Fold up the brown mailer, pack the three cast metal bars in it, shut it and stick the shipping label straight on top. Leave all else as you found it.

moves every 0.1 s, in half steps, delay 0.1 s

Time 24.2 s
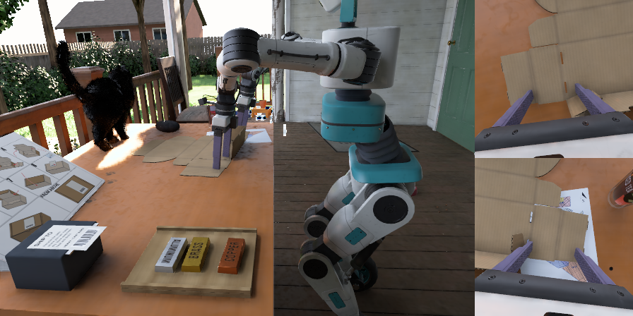C520 R498597593480598505524500597110e561506641 L481600516487599503524500597109e501504445

R493502466499500492500
R500504468500500494500e477494479
R506504472498500494500e486492486
R508502476498500494500
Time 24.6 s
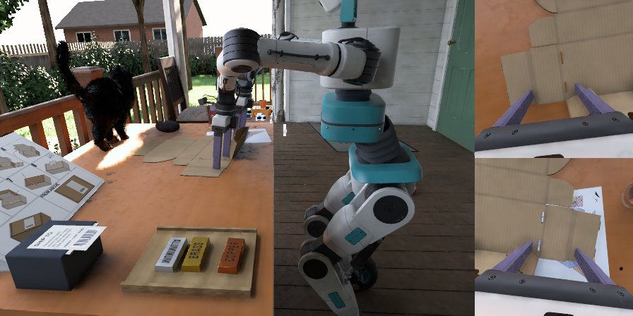C520 R498597586486599504524500597110e555505636 L481600516487599503524500597109e501504445

R505502485
hold
hold
hold
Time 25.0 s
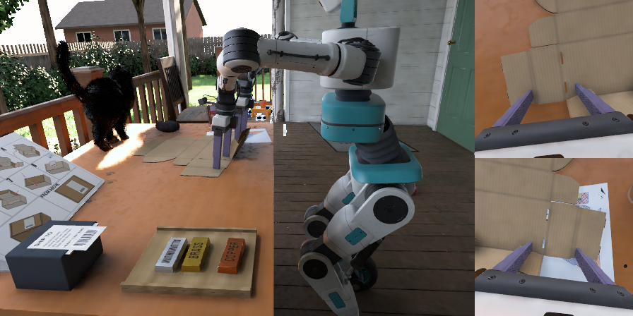C520 R499597583487599503524500597110e553505634 L481600516487599503524500597109e501504445

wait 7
R496504500
hold
hold
hold
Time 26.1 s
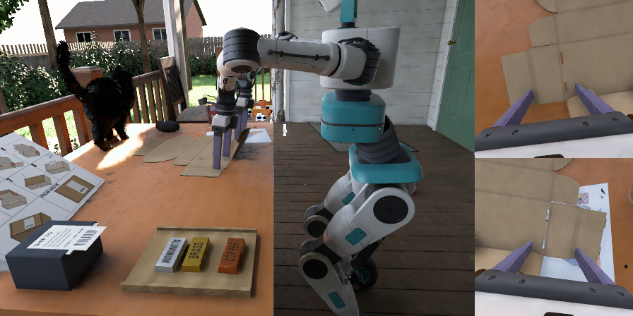C520 R499598583487599503524500597110e553505634 L481600516487599503524500597109e501504445

R488490524499500496500 L486498491499500498500
R477480552498500494460 L473472480498500494460
R478484564498500494460 L457466465500500494460
R485492568498500494460 L451478450500500494460
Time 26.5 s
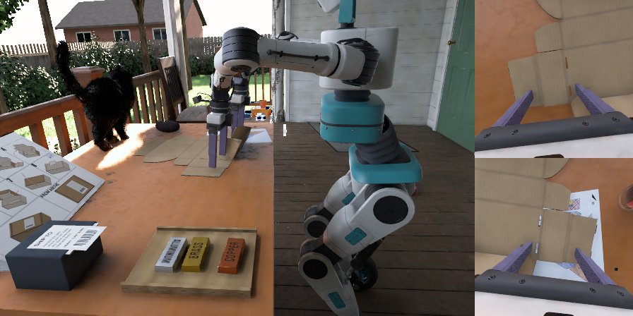C520 R495595591490599502524500597110e555505636 L477596513490599502524500597110e502504444

R493502571500500494500 L453496439498500494500
R501506575500500494460 L459502432498500494460
R505506575500500494460 L465504430498500494460
R506504573500500494460 L468506429498500494460e512500470
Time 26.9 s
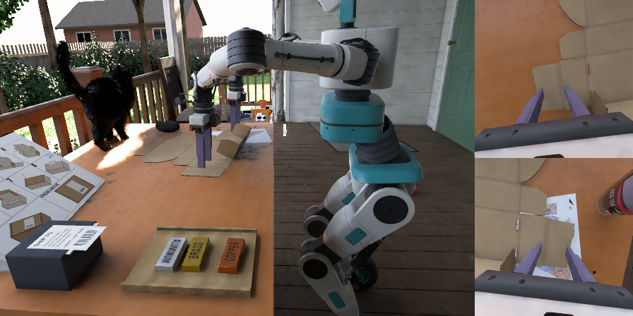C520 R494595607495600501524500597052e560506640 L468595499495600502524499597044e504505435

R505506573500500494460 L468506427497500493467e513500472
R504506567500502494478 L470504434498500494500
R502504540 L482504460499500496500
R501500513499500498500
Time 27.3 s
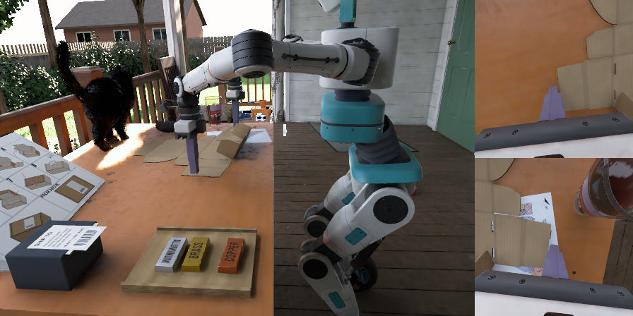C520 R495596621500600500524500597000e564508644 L461596484500600501524499597000e507506429

R501500502 L499500498
hold
hold
hold
L501500502
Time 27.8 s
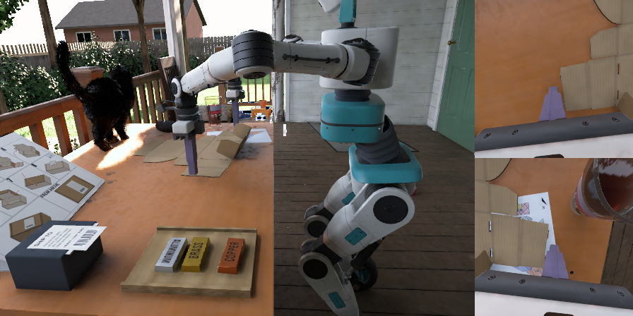C520 R495596622500600500524500597000e564509644 L461596483500600500524500597000e508506428

R502500499
hold
hold
hold
R500510494 L505512502
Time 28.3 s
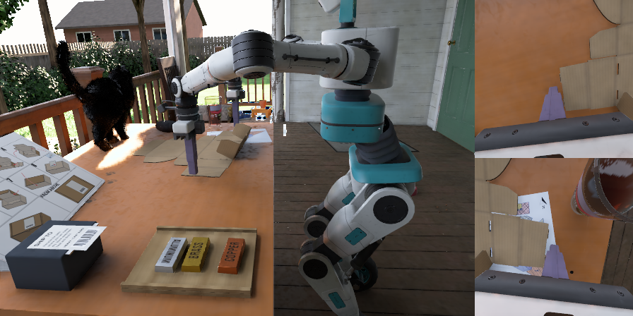C520 R495596622500600500524500597000e565509644 L461596483500600500524500597000e507506428

R498522490 L509522507
R498526490 L512526508
R498522490 L510524509
R498512484 L508514516
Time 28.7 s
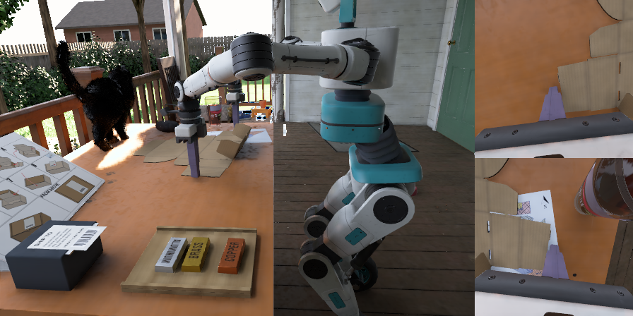C520 R495599620500600500524500597000e563510643 L463599485500600500524500597000e507508429

R496504478e488496492 L506502521
R496500484e491492493 L505498518
R496496484 L504494516
R495488482 L504486516
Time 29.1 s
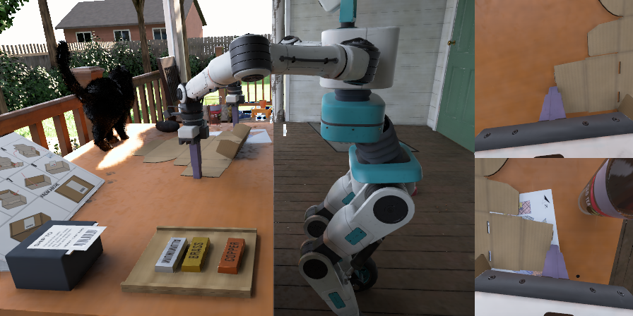C520 R495600619501600501524499597000e562510642 L464601486500600499523501597000e506508430

R495478482 L505476518
R494470479 L504468522
R494466472 L506466526
R492466467 L508466531
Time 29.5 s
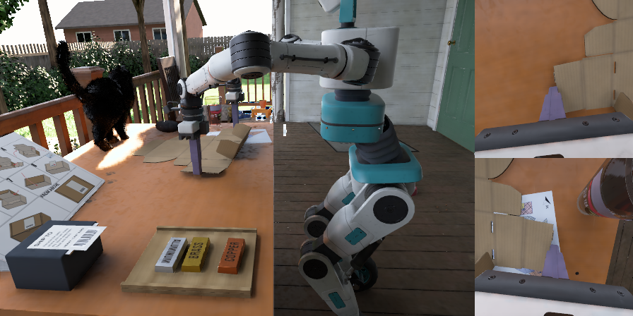C520 R495597618501600502524498597000e562508642 L464596487500600498523502597000e506506430

R490468463 L510468537
R490472457 L511472541
R489478455 L511480545
R488488453 L511488545
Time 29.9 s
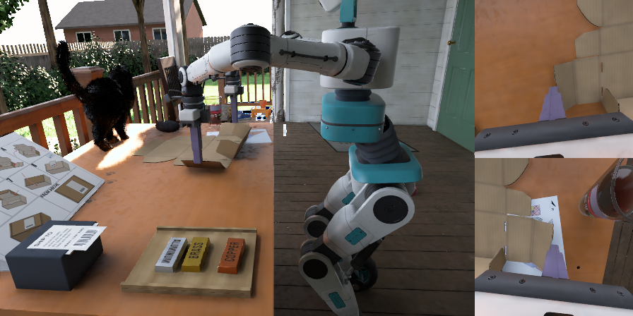C520 R494588614500600502524498597000e561504641 L465588491499600498523502597000e506503432

R489494461 L508494538
R496492495 L497490503
R501488525 L487484473
R501490525 L489488476
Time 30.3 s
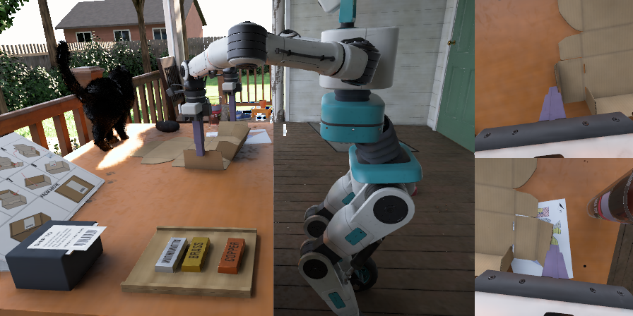C520 R492585609501600500524499597000e559503639 L466585497500600500524500597000e505502435

hold
hold
L499500498
R493500498 Le501492502
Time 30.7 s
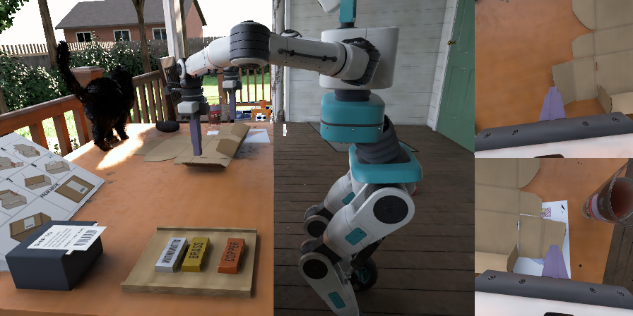C520 R492584612500600500524500597000e561503640 L464584494500600500524500597000e506502433

R463502487494500502500
R429506472489498504500
R414510465486498503500
R413508463484500504500 L494502502
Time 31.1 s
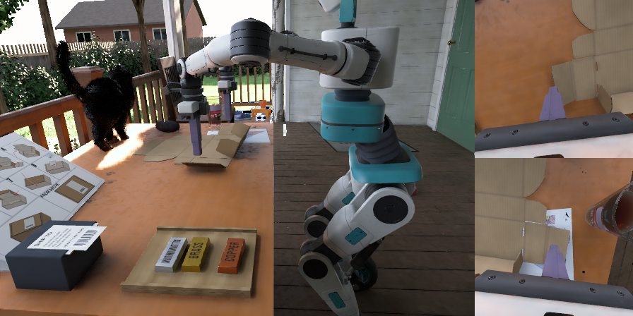C520 R484584609499600495523505597000e555505636 L464584493500600500524500597000e506500433

R417508461485500506500 L463510514500498500500
R421510457487498505500 L426518526
R442516439487498505500 L414526533
R465520419485500506500 L421534535500498500500
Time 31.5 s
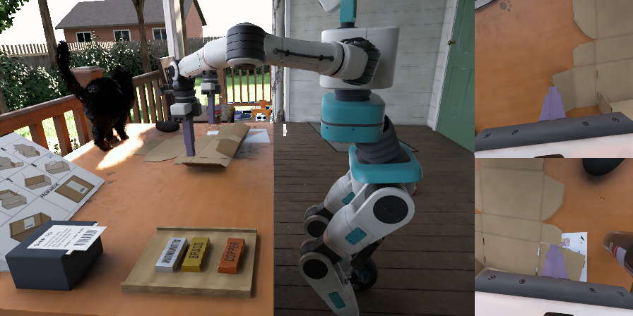C520 R466586600497599484522516596000e542512621 L456586496500600500523500597000e503503440

R475520413485500506500 L450550543
R477524412487500505500 L481564546499498503500
R479536424487500505500 L496546529
R486546441487500505500 L497516510
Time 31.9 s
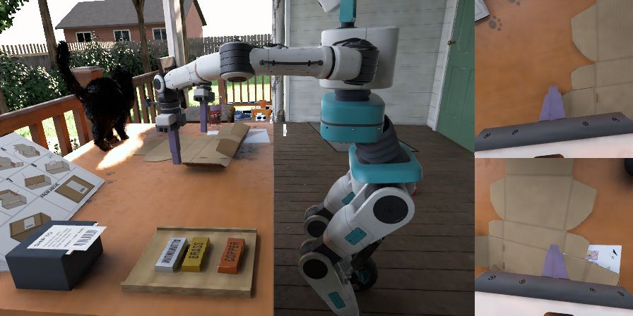C520 R460591581495596473521528594000e537517612 L445596505502600500522500598000e499512457

R492538469491500504500
R498524490 L500500500501500502500
R500518500
R500518500
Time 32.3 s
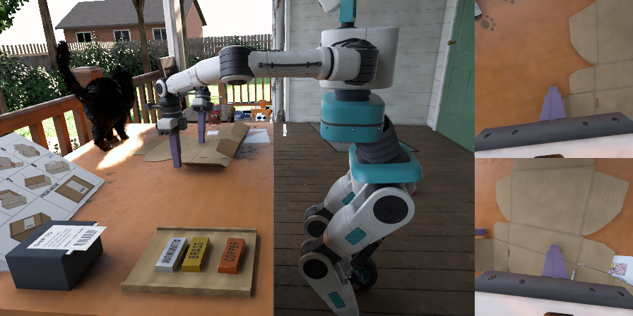C520 R458599573493594466521534592000e536523609 L445599506500600500522500598000e499513457

R500520489e496500491
R500518477e495500487
R500518468
R504520466
